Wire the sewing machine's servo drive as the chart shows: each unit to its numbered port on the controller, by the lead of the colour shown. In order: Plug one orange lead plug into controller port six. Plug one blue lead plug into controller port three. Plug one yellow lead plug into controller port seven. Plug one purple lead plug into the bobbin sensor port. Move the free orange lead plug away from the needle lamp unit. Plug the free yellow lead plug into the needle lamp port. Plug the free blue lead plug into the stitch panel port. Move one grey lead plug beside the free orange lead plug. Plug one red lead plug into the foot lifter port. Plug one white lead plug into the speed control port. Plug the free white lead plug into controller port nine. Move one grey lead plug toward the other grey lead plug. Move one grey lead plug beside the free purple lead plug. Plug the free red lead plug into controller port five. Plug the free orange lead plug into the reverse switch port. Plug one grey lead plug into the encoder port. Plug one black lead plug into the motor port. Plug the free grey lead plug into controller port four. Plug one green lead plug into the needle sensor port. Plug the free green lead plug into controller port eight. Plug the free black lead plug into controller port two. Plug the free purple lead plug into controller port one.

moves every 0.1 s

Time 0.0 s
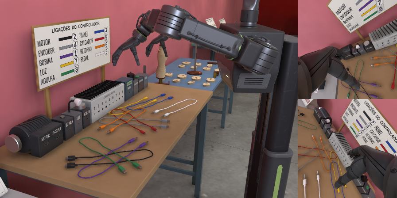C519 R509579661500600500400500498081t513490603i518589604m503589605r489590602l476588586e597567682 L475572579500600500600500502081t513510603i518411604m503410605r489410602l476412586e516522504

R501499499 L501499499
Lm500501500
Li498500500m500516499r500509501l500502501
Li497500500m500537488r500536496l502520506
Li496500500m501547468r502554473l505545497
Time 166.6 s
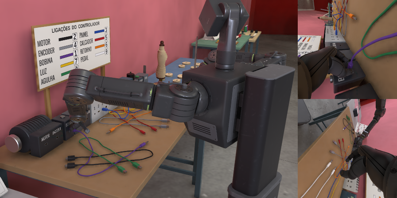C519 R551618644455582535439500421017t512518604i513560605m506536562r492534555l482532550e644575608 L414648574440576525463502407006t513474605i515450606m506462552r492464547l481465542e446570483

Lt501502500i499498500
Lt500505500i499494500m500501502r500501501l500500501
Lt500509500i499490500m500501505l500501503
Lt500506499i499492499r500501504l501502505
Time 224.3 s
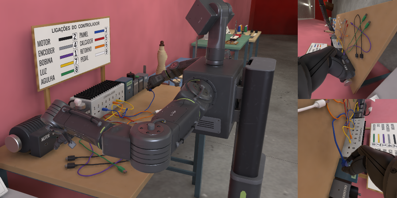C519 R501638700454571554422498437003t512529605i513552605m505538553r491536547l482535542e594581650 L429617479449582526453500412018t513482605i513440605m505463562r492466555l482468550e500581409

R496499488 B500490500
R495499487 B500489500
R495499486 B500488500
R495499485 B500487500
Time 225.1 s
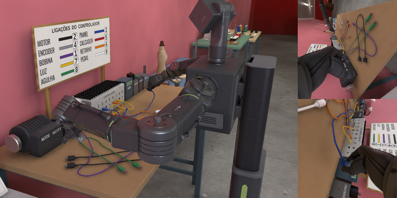C519 R501638700454571554422498437003t512529605i513552605m505538553r491536547l482535542e599581660 L433617489449582526453500411018t513482605i513440605m505463562r492466555l482468550e504581419

R493499481 B500485500
R492499479 B500484500
R492499479 B500483500
R492499479 B500483500
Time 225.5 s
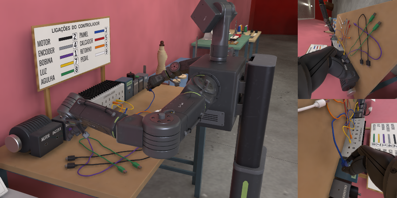C519 R501638700454571554422498437003t512529605i513552605m505538553r491536547l482535542e602581666 L435617495449582526453500411018t513482605i513440605m505463562r492466555l482468550e507581425

R492499479 B500483500
R492499478 B500483500
R492499477 B501482500
R492499477 B501482500
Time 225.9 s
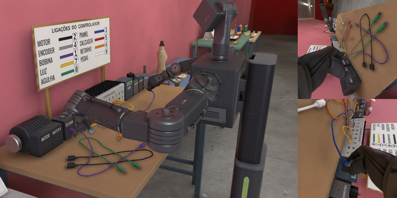C519 R501638700454570554422497438003t512529605i513552605m505538553r491536547l482535542e605581673 L438617502449582526453500411018t513482605i513440605m505463562r492466555l482468550e510581432

R492500478 B500482500
R492499478 B500483500
R492499478 B500483500
R492499478 B500483500
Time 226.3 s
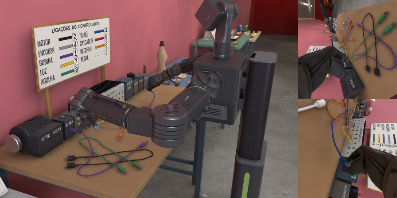C519 R501638700454571554422497437003t512529605i513552605m505538553r491536547l482535542e607581680 L441617509449582526453500411018t513482605i513440605m505463562r492466555l482468550e512581439

R492499479 B500483500
R492499479 B500484500
R492499479 B500484500
R493499480 B500484500
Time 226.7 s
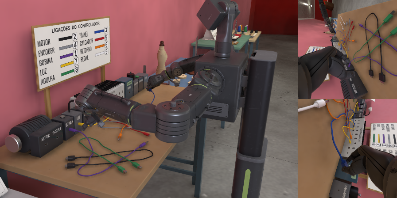C519 R501638699454571554422497437003t512529605i513552605m505538553r491536547l482535542e608581687 L444617516449582526453500411018t513482605i513440605m505463562r492466555l482468550e515581445

R494499481 B500485500
R494500482 B500486500
R494499482 B500487500
R494499483 B500487500
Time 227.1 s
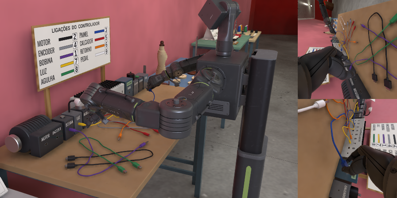C519 R501638699454571554422497437003t512529605i513552605m505538553r491536547l482535542e608582693 L446617522449582526453500411018t513482605i513440605m505463562r492466555l482468550e517581451

R494499484 B500488500
R495500486e493502502 B500489500
R495500487e493501502 B500490500
R496499487e492498503 B500490500
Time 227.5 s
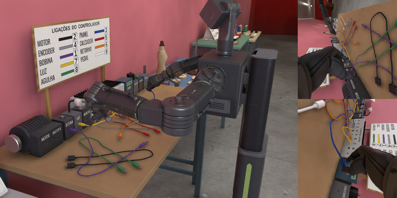C519 R500638699454571554422497437003t512529605i513552605m505538553r491536547l482535542e608582698 L448617526449582526453500411018t513482605i513440605m505463562r492466555l482468550e519581456

R496499489 B500491500
R497499490 B500493500
R498500492 B500494500
R498499492 B500495500
